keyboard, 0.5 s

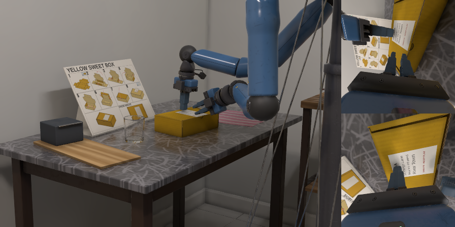R 57 430 2137, -8 100 2, 73 7 -67, 0. L 111 417 2026, -65 45 61, 33 89 -31, 16. Base. Camera 1271, 0 21 98, 100 -1 0

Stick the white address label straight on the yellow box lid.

R> d19 f12 s16 L> a54 r17 s76
